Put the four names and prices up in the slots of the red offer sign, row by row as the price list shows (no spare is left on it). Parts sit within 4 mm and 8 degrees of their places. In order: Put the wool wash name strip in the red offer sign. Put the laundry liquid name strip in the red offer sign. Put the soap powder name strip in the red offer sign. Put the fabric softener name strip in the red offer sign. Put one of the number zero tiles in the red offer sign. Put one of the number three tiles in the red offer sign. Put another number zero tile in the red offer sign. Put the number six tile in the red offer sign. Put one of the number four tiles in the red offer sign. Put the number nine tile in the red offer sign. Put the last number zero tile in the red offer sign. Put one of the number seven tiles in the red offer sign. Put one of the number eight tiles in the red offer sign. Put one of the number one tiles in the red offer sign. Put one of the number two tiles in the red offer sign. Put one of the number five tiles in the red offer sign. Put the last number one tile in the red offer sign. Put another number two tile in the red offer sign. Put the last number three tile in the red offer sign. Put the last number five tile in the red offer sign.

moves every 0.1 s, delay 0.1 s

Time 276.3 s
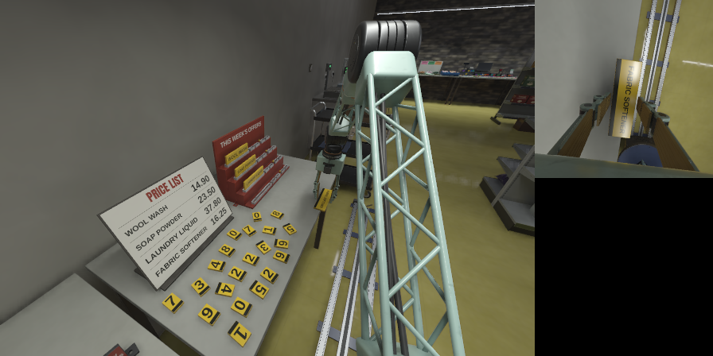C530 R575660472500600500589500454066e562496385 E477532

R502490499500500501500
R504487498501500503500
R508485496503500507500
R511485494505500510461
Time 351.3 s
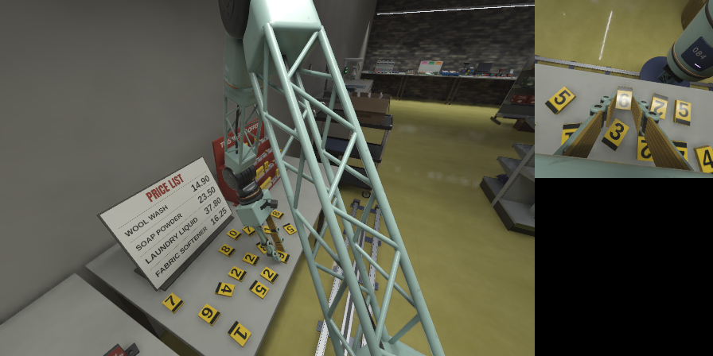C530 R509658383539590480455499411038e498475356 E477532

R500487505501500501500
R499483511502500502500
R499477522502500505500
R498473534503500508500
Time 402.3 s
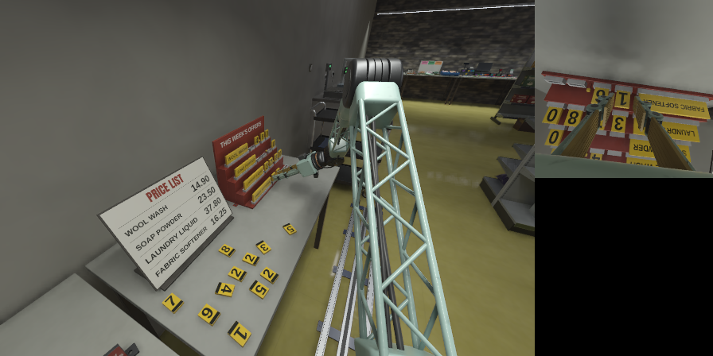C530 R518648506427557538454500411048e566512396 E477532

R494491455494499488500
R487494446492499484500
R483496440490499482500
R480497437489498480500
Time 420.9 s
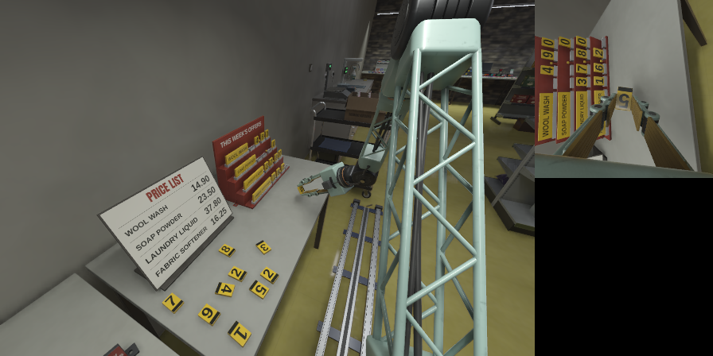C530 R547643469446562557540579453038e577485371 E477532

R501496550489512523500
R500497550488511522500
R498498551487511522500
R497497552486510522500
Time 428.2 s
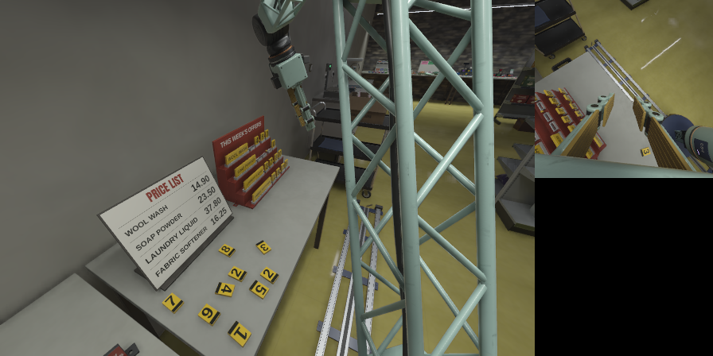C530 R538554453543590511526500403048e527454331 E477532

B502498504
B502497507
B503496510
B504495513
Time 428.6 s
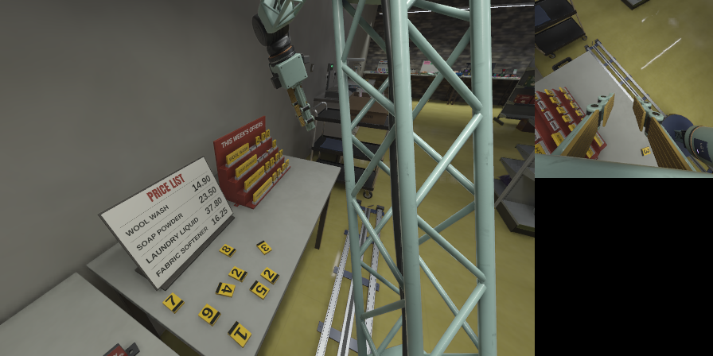C530 R538555453543590511526500403048e527454331 E477532

B506493516
B507492520
B507490523
B508489526
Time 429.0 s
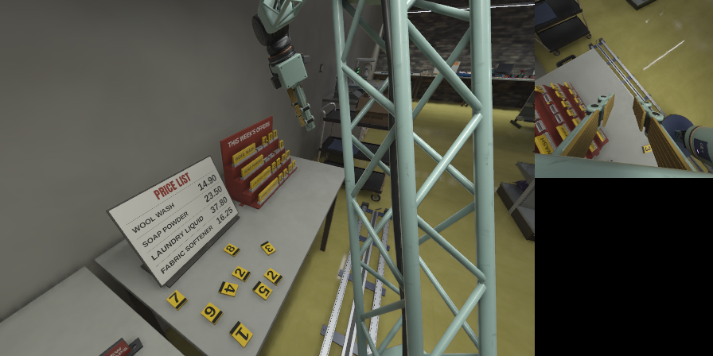C530 R538554453543590511526500403048e527454331 E477532

B510487528
B511484531
B512482534
B513480537
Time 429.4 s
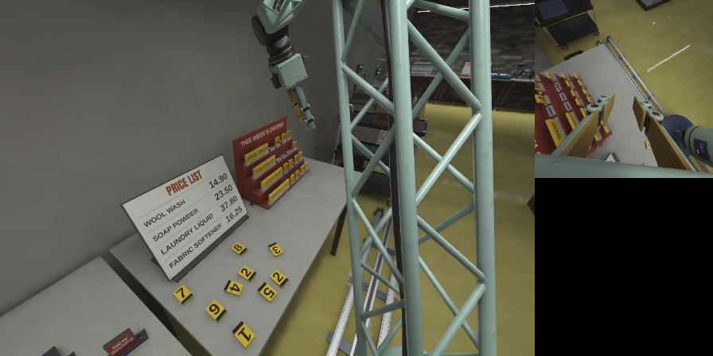C530 R538555453543590511526500403048e527454331 E477532

B513477539
B514474542
B515471544
B515467547
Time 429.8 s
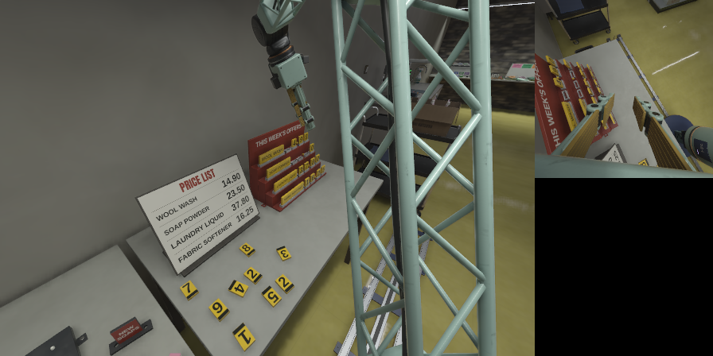C530 R538554453543590511526500403048e527454331 E477532

B516464549
B516461551
B515457553
B514453555
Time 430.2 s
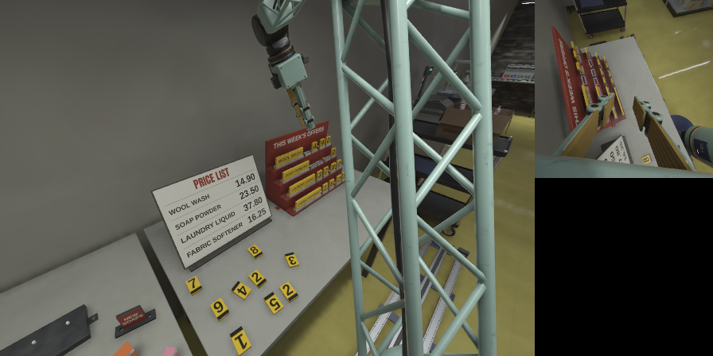C530 R538555453543590511526500403048e527454331 E477532

B514449558
B513446560
B511442561
B508439562
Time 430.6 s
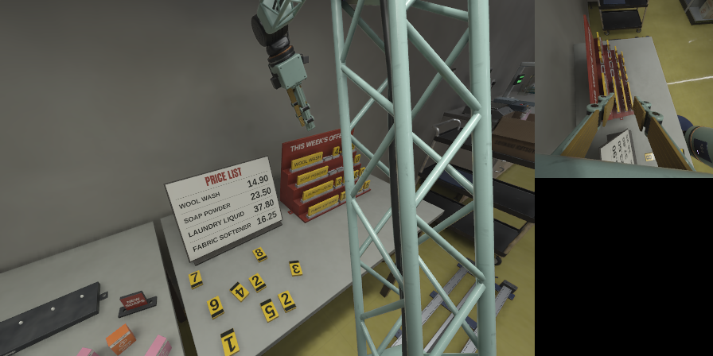C530 R538554453543590511525500403048e527454331 E477532

B506436563
B503433564
B500430566
B497427567
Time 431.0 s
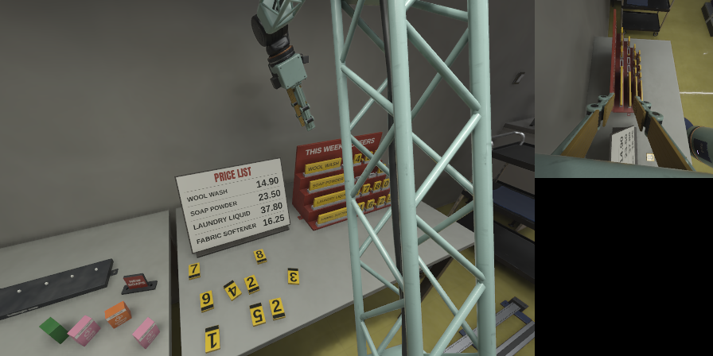C530 R538555453543589511525500403048e527454331 E477532

B493425568
B489424568
B486423569
B481423570
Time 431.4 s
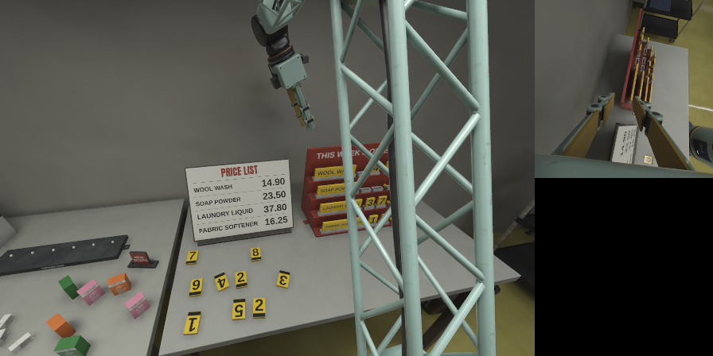C530 R538554453543589511525500403048e527454332 E477532

B477423570
B473424570
B469426570
B466428570
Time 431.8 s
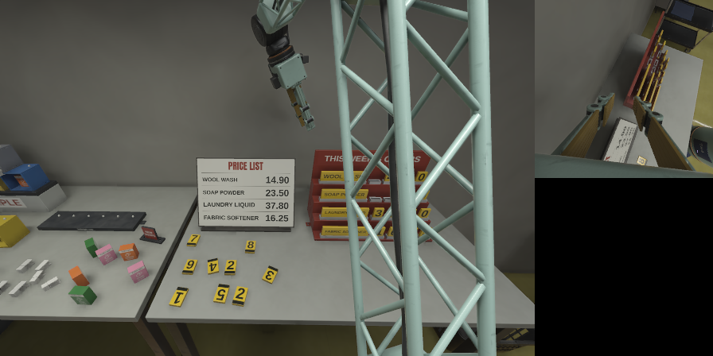C530 R538555453543589511525500403048e527454331 E477532

B463430569
B459433569
B457436569
B455440568
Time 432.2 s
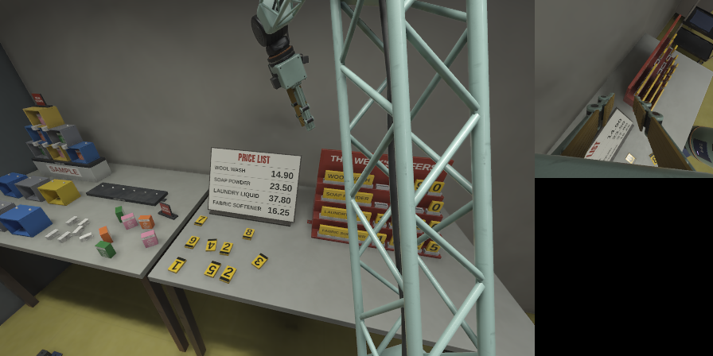C530 R538554453543589511525499403048e527454332 E477532

B453444567
B452447566
B451451565
B450456563
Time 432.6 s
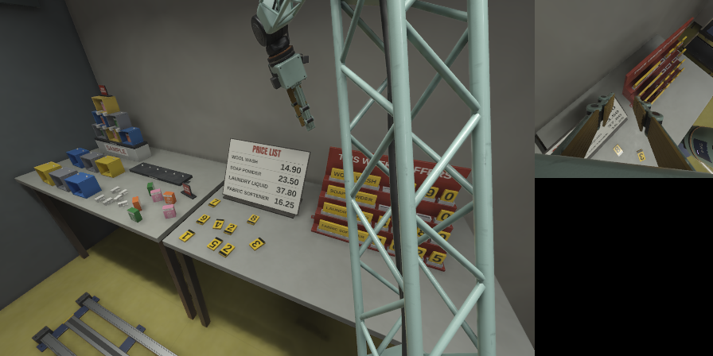C530 R538554453543589511525500403048e527454331 E477532

B451461562
B453465561
B454468559
B455472557
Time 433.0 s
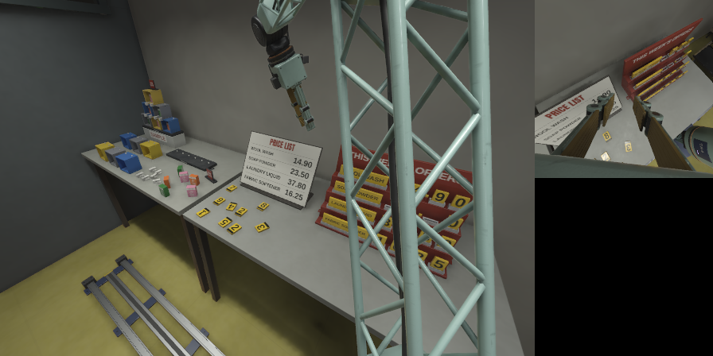C530 R538554453543590511525500403048e527454332 E477532

B456476556
B458479554
B460482552
B463485549
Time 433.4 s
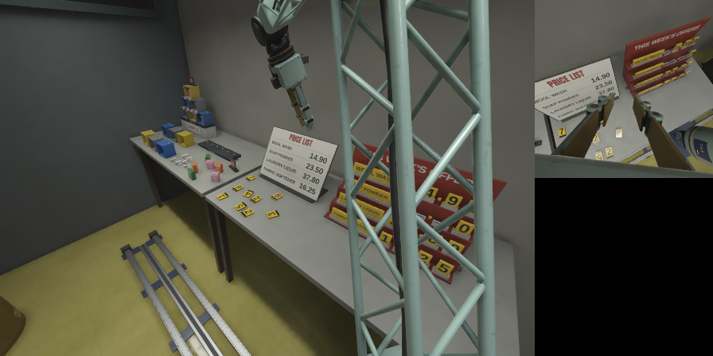C530 R538554453543589511525500403048e527454331 E477532

B466487547
B468489544
B470492542
B473494540
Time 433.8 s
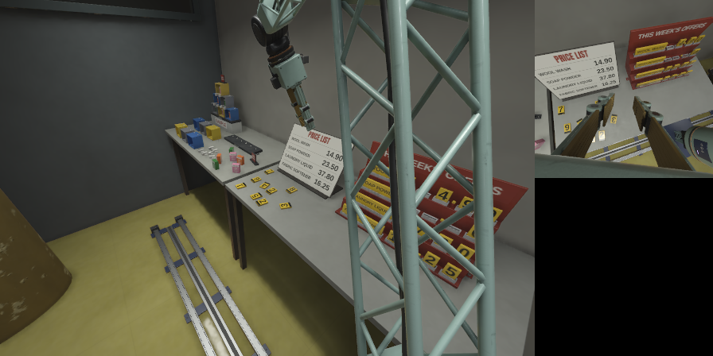C530 R538555453543589511526500403048e527454330 E477532

B476494537
B478495534
B480497531
B482498529
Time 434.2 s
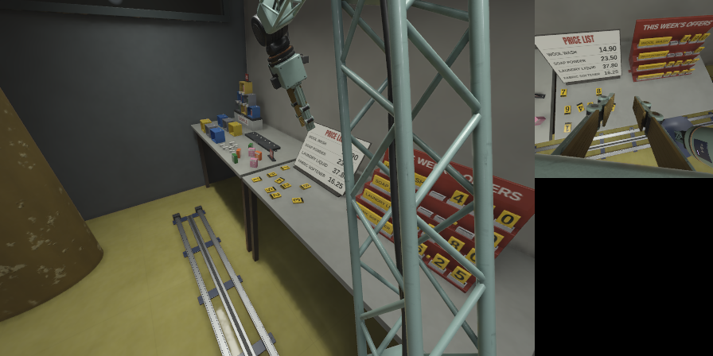C530 R538555453543590511526500403048e527454331 E477532

B485498526
B487499523
B489499520
B491499517
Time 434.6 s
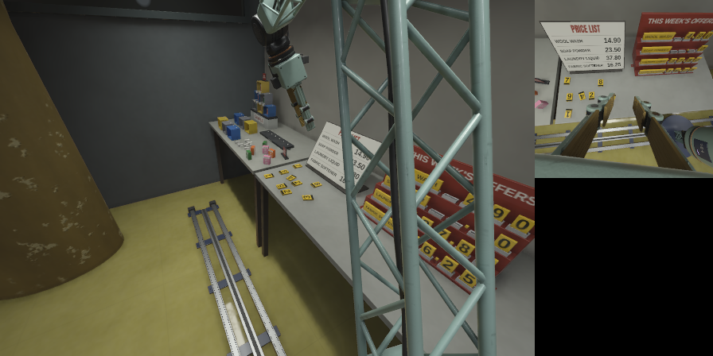C530 R538554453543590511526500403048e527454331 E477532

B493500514
B495500510
B496500507
B498500504
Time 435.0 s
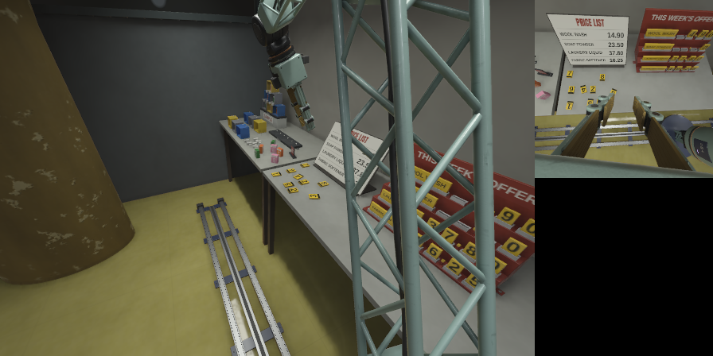C530 R538554453543590511526500403048e527454331 E477532

hold
hold
hold
hold
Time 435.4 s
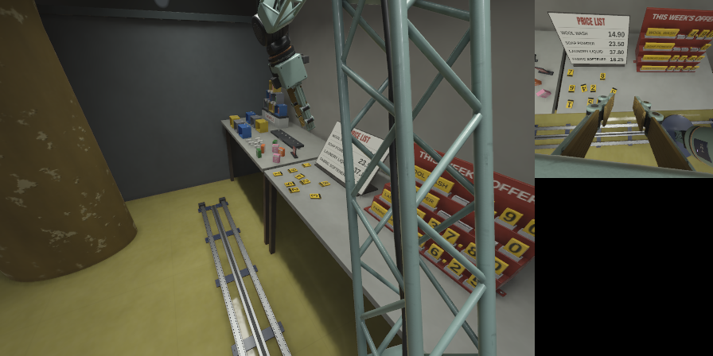C530 R538555453543590511526500403048e527454331 E477532

hold
hold
R499504504
R498509508499500500500
R495518516497500499500
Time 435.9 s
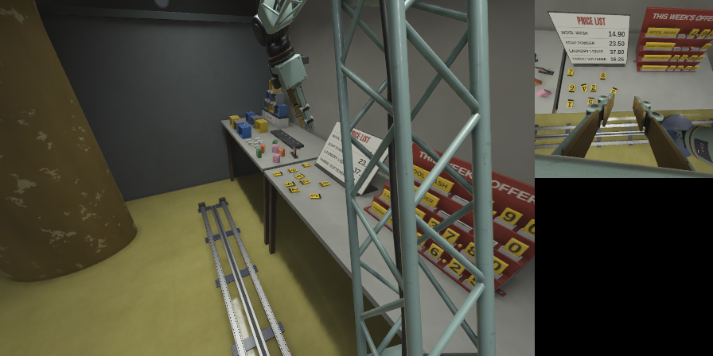C530 R538555454542590511526500403048e527454332 E477532

R493525524496500499500
R490535534496500499500
R489542539496499499500
R487547543496499498500
